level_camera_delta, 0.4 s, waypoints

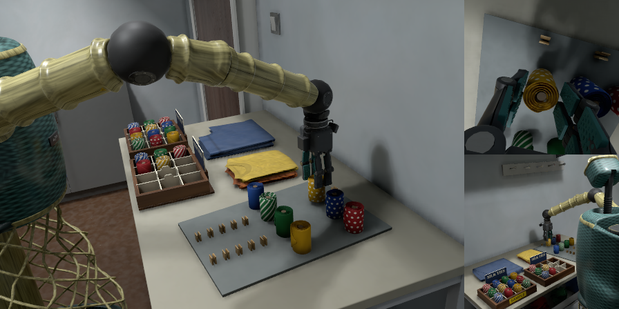R 186 538 1003, 1 100 -1, 38 -1 -93, 48. Base. Camera 630, -4 41 91, 100 9 0

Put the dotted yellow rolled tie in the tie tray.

R441435518500501500497 B500500500
